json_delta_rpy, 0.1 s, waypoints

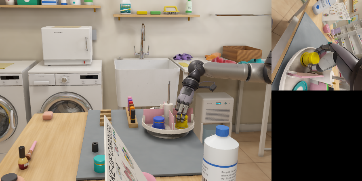R 245 -449 85, 15 -15 -98, 71 70 0, 38, tips 13 14 104, 20 65 105, 5 65 105, -8 36 46. Base. Camera 835 512 486, -37 -89 -26, -93 38 1

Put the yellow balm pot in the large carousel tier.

{"arm": {"position": {"x": -0.2, "y": -0.2, "z": -6.6}, "rotation": {"roll": 0.7, "pitch": 0.3, "yaw": 0.0}, "grip": 0.29, "thumb": {"thumb_x": 0.2, "thumb_y": 11.8, "thumb_z": -2.0}, "index": {"index_x": -0.6, "index_y": -4.4, "index_z": -0.1}, "middle": {"middle_x": 0.0, "middle_y": -5.2, "middle_z": -1.3}, "ring": {"ring_x": 0.0, "ring_y": -0.9, "ring_z": 0.7}}, "base": {"forward": -0.2, "left": -0.6, "turn_left": 0.0}}
